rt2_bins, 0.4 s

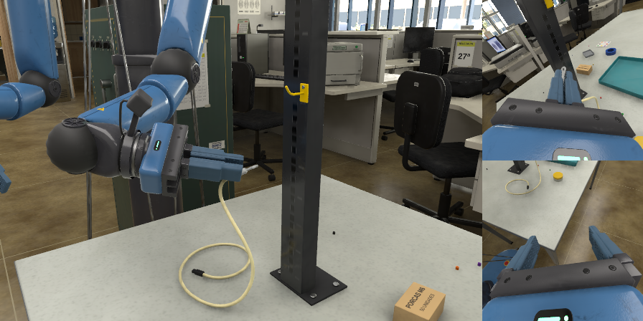R 488 -142 144, 42 70 -58, 90 -41 16, 94. L 554 297 203, -2 99 -16, 86 -6 -51, 7. Base. Camera 1086 327 391, -95 -4 -32, -3 100 -2

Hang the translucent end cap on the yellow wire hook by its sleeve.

0 128 128 128 128 128 128 0 133 132 159 153 178 125 255 128 128 128
